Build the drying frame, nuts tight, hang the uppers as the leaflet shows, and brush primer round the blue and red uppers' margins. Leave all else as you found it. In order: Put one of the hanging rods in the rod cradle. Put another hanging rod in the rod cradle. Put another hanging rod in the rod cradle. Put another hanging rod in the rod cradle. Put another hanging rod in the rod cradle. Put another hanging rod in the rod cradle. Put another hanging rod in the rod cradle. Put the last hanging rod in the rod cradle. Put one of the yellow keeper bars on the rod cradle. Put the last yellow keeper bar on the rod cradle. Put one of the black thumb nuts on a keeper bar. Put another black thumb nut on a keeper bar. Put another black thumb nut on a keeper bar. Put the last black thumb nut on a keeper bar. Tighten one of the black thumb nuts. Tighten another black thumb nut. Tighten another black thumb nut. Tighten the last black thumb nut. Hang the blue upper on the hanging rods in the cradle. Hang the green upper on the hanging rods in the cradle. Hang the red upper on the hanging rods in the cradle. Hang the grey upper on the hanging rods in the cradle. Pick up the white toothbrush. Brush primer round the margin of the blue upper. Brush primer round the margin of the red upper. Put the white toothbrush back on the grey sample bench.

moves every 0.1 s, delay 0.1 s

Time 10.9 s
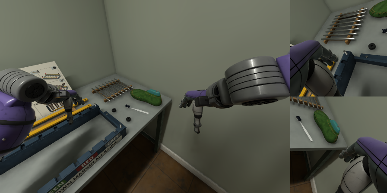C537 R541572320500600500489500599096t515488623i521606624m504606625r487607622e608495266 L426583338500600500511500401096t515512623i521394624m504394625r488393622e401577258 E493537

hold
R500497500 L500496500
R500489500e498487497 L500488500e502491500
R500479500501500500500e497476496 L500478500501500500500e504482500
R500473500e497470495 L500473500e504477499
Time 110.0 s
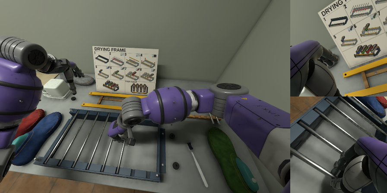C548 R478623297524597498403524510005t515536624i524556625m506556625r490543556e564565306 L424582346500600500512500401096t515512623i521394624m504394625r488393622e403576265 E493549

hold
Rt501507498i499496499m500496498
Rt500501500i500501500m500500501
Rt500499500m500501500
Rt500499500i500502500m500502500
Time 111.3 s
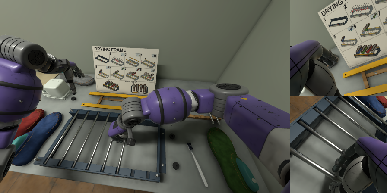C548 R478623297524597498403524510020t515529624i524564625m506564626r490541563e564565305 L424582346500600500512500401096t515512623i521394624m504394625r488393622e403576265 E493549

R501492500
R501478501
R508472507500499499500
R521476518500498499500
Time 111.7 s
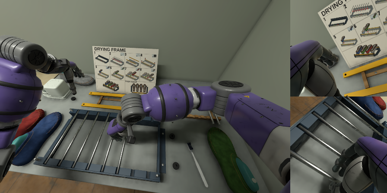C548 R478617297524597498403524510020t515529624i524564625m506564626r490540566e564563306 L424582346500600500512500401096t515512623i521394624m504394625r488393622e403576265 E493549

R532485528499498499500
R539493535499498499500e536482495
R541498536499497499500
R543499537499496499500
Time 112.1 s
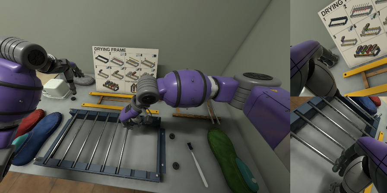C548 R492612309525597498403525507020t515529624i524564625m506564626r490540566e575555306 L424582346500600500512500401096t515512623i521394624m504394625r488393622e403576264 E493549

R543499536499497499500
R541499536499497499500
R542499536500497498500
R542500535500497498500
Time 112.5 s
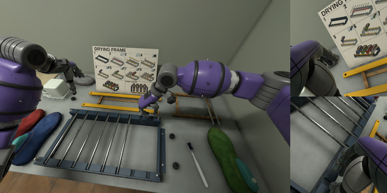C548 R511611325526596498404526502020t515529624i524564625m506564626r490540566e588551301 L424582346500600500512500401096t515512623i521394624m504394625r488393622e403576265 E493549

R544501533499498498500
R547503530499498498500e514493492
R548504525500499497500e514493492
R550506522501500496500e514495491
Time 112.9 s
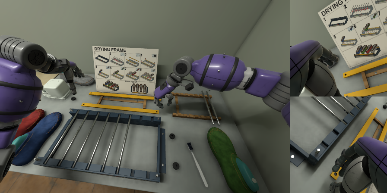C548 R530612338529596497404529499020t515529624i524564625m506564626r490540566e595549297 L424582346500600500512500401096t515512623i521394624m504394625r488393622e403576264 E493549

R551508517500501496500e514497489
R552509514500502496500
R553510511501503495500
R552511508501503495500
